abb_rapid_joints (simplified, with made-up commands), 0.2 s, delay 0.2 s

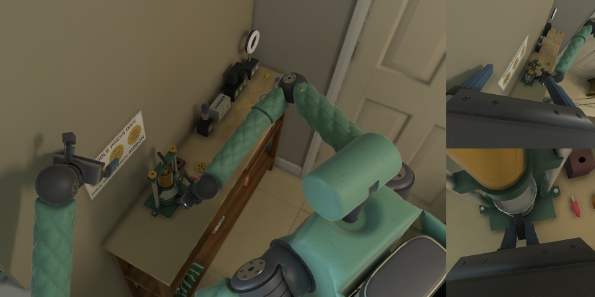R joints 80 21 -109 120 -144 74 91, 619 122 41, 51 20 -84, 37 -93 0, 17. L joints 42 62 5 126 -82 90 -5, 601 390 560, 55 -58 -60, -78 -62 -11, 110. Torso joints 684. Camera -99 565 1467, 45 -41 -80, -64 -77 3
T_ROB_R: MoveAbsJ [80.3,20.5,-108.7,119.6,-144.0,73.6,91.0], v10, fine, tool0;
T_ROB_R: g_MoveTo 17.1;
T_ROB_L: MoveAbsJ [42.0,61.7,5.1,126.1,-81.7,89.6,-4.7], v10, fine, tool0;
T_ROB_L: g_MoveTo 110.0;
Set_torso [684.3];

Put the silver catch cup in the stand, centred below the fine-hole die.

T_ROB_R: MoveAbsJ [79.8,20.5,-108.9,119.4,-144.5,73.5,91.1], v20, fine, tool0;
T_ROB_R: g_MoveTo 8.0;
